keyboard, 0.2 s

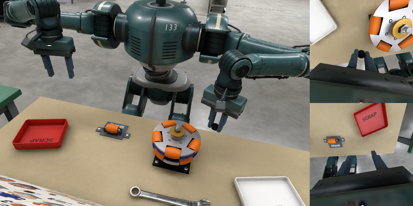R -298 350 602, 0 100 0, -100 0 8, 58. L 208 433 461, 0 100 0, -77 0 64, 20. Base. Camera 1369, 3 61 79, 100 -5 0

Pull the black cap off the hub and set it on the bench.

L> d26 f36 w3 q1 x20
